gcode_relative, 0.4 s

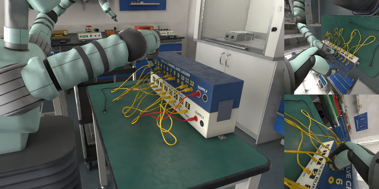R 610 169 161, 39 -2 -92, 14 99 4, 2, tips 9 29 104, 13 49 105, 5 38 53. L 464 350 402, 64 28 -71, 0 93 37, 8, tips 13 -25 105, 13 -54 105, 5 -36 63. Base. Camera 218 -733 458, 31 87 -39, 94 -34 -1

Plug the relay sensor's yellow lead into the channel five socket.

T1 G91 G1 X2.2 Y0.8 Z0.5 A0.0 B1.1 C-6.0 S0.0
T2 G91 G1 X0.0 Y0.0 Z0.0 A0.0 B0.0 C0.0 S8.9
